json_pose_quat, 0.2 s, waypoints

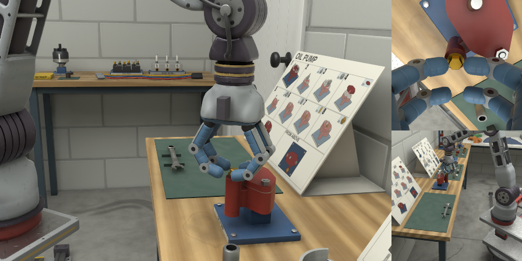R 352 -510 105, 1 -1 -100, 3 -100 1, 14, tips 19 -15 131, 18 15 131, -18 14 130, -18 -14 130. Camera -215 -723 343, 87 42 -26, 44 -90 2
{"arm": {"position": [0.352, -0.510, 0.105], "rotation": [0.003, 1.000, 0.017, 0.004], "gripper": 0.014, "thumb": [0.019, -0.015, 0.131], "index": [0.018, 0.015, 0.131], "middle": [-0.018, 0.014, 0.130], "ring": [-0.018, -0.014, 0.130]}}

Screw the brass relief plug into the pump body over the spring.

{"arm": {"position": [0.355, -0.518, 0.105], "rotation": [0.004, 0.964, 0.266, 0.001], "gripper": 0.013, "middle": [-0.018, 0.015, 0.131]}}
